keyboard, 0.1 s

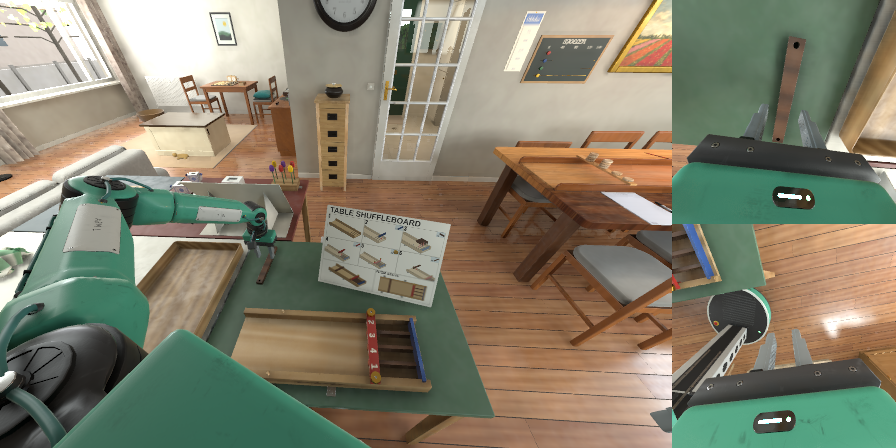R 465 399 58, 0 100 0, 100 0 -4, 24. L -284 675 605, 0 100 -1, -99 0 11, 46. Base. Head 26 40. Camera 739, 0 65 76, 100 0 0

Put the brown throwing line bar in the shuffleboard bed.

L> f11
